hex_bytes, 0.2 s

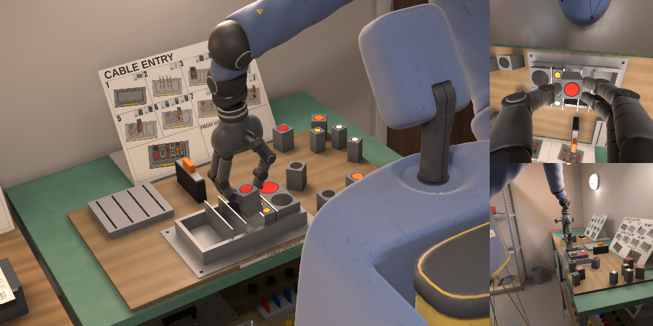R -59 937 1415, 8 100 5, -86 9 -50, 33, tips 0 -28 176, 15 28 178, -15 28 178. Camera 1972, -3 53 85, 100 7 0

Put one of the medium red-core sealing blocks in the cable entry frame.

7FC8018048097FA7FDE10800800800800800800800800800
